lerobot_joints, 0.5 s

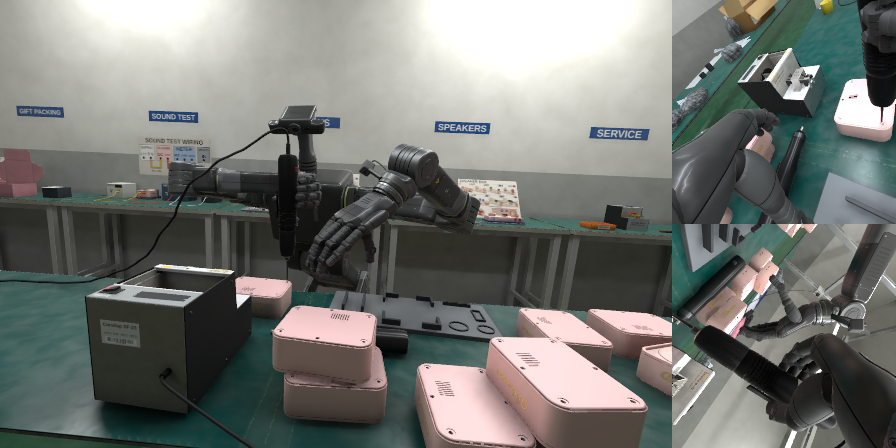R joints 117 6 -86 115 13 -78 0, 546 137 229, 99 -10 -4, 10 99 -2, 40, tips 15 20 125, 21 75 125, 4 75 126, -12 75 121, -27 71 109. L joints 108 58 -67 85 102 -72 -6, 621 285 134, -2 -18 -98, -82 57 -8, 96, tips 15 22 118, 21 -115 119, 4 -116 120, -13 -116 117, -29 -113 96. Torso joints 100. Base. Camera 1165 436 303, -94 -29 -17, -30 95 5
{"right_j1.pos": 117.4, "right_j2.pos": 6.5, "right_j3.pos": -86.5, "right_j4.pos": 115.3, "right_j5.pos": 12.8, "right_j6.pos": -78.1, "right_j7.pos": 0.0, "right_grip.pos": 42, "right_thumb_x.pos": 15.2, "right_thumb_y.pos": 20.3, "right_thumb_z.pos": 124.5, "right_index_x.pos": 20.6, "right_index_y.pos": 75.2, "right_index_z.pos": 125.4, "right_middle_x.pos": 3.9, "right_middle_y.pos": 75.5, "right_middle_z.pos": 125.7, "right_ring_x.pos": -12.4, "right_ring_y.pos": 75.0, "right_ring_z.pos": 121.5, "right_little_x.pos": -26.8, "right_little_y.pos": 71.2, "right_little_z.pos": 109.5, "left_j1.pos": 107.7, "left_j2.pos": 58.4, "left_j3.pos": -67.4, "left_j4.pos": 84.5, "left_j5.pos": 101.6, "left_j6.pos": -72.0, "left_j7.pos": -6.0, "left_grip.pos": 100, "left_thumb_x.pos": 14.8, "left_thumb_y.pos": 21.8, "left_thumb_z.pos": 118.1, "left_index_x.pos": 21.1, "left_index_y.pos": -114.7, "left_index_z.pos": 118.9, "left_middle_x.pos": 3.7, "left_middle_y.pos": -115.7, "left_middle_z.pos": 120.3, "left_ring_x.pos": -12.6, "left_ring_y.pos": -115.5, "left_ring_z.pos": 116.7, "left_little_x.pos": -28.6, "left_little_y.pos": -113.1, "left_little_z.pos": 95.9, "t1.pos": 100.0, "forward.pos": 0.0, "left.pos": 0.0, "turn_left.pos": 0.0}

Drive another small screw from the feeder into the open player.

{"right_j1.pos": 118.0, "right_j2.pos": 6.5, "right_j3.pos": -85.7, "right_j4.pos": 114.9, "right_j5.pos": 13.9, "right_j6.pos": -77.9, "right_j7.pos": -0.6, "right_grip.pos": 26, "right_thumb_x.pos": 13.0, "right_thumb_y.pos": 39.2, "right_thumb_z.pos": 119.9, "right_index_x.pos": 20.3, "right_index_y.pos": 64.2, "right_index_z.pos": 123.4, "right_middle_x.pos": 4.1, "right_middle_y.pos": 71.2, "right_middle_z.pos": 124.7, "right_ring_x.pos": -12.1, "right_ring_y.pos": 72.6, "right_ring_z.pos": 121.4, "right_little_x.pos": -26.6, "right_little_y.pos": 70.6, "right_little_z.pos": 109.4, "left_j1.pos": 107.7, "left_j2.pos": 58.4, "left_j3.pos": -67.4, "left_j4.pos": 84.6, "left_j5.pos": 101.6, "left_j6.pos": -72.0, "left_j7.pos": -5.9, "left_grip.pos": 100, "left_thumb_x.pos": 14.8, "left_thumb_y.pos": 21.1, "left_thumb_z.pos": 118.1, "left_index_x.pos": 21.4, "left_index_y.pos": -114.0, "left_index_z.pos": 119.0, "left_middle_x.pos": 3.7, "left_middle_y.pos": -115.7, "left_middle_z.pos": 120.4, "left_ring_x.pos": -12.6, "left_ring_y.pos": -115.5, "left_ring_z.pos": 116.8, "left_little_x.pos": -28.4, "left_little_y.pos": -114.1, "left_little_z.pos": 95.4, "t1.pos": 100.1, "forward.pos": 0.2, "left.pos": -0.2, "turn_left.pos": 0.0}
